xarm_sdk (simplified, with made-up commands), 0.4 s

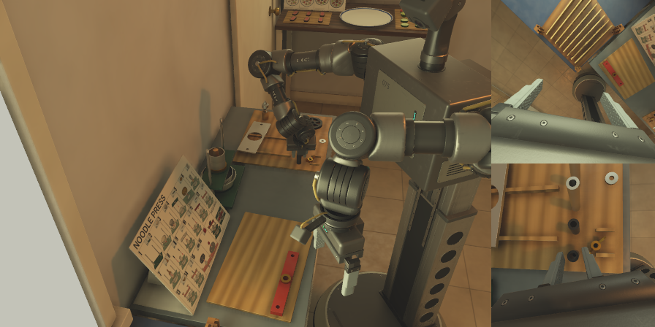R 199 -463 56, -14 -41 -90, -95 32 0, 33. L 517 391 472, 0 0 -100, 0 -100 0, 110. Base. Camera 831 888 1168, -22 -76 -61, -95 31 -4
right.set_servo_cartesian([199.2, -463.4, 55.9, -179.9, -25.8, -108.9])
right.set_gripper_position(259)
left.set_servo_cartesian([516.7, 391.3, 471.5, 180.0, 0.0, 0.0])
left.set_gripper_position(850)
base.move(0.0, 0.0, 0.0)

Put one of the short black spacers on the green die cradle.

right.set_servo_cartesian([199.3, -463.6, 55.9, -179.9, -25.8, -108.9])
right.set_gripper_position(4)
left.set_servo_cartesian([516.9, 391.1, 471.5, 180.0, 0.0, 0.0])
